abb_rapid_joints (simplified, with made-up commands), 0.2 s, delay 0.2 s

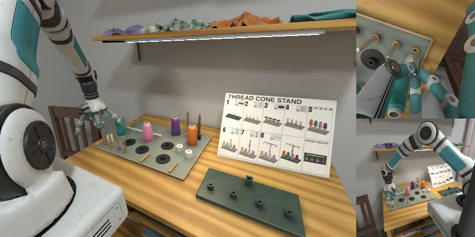R joints -44 40 93 0 48 -11, 483 402 121, 0 0 -100, 58 81 0, 4, tips 0 -9 146, 99 -32 140, 6 7 147, -7 8 147, -99 -32 140. Torso joints 703. Base. Camera 26 -296 490, 80 43 -42, 46 -89 -3
MoveAbsJ [-43.5,39.6,92.5,-0.3,47.8,-10.8], v10, fine, tool0;
g_MoveTo 3.6;
Set_thumb [0.0,-9.5,146.2];
Set_index [99.5,-32.1,139.6];
Set_middle [6.1,7.0,146.8];
Set_ring [-6.6,8.3,147.4];
Set_little [-99.4,-32.5,139.6];
Set_torso [702.9];
Set_base [0.0,0.0,0.0];

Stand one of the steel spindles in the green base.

MoveAbsJ [-40.1,28.4,106.2,0.3,45.3,-9.6], v300, fine, tool0;
g_MoveTo 0.0;
Set_thumb [0.0,-2.6,143.2];
Set_index [89.4,-28.9,145.0];
Set_middle [1.9,2.9,143.5];
Set_ring [-1.7,2.3,143.6];
Set_little [-92.4,-30.5,143.6];
Set_base [-0.1,0.1,0.0];
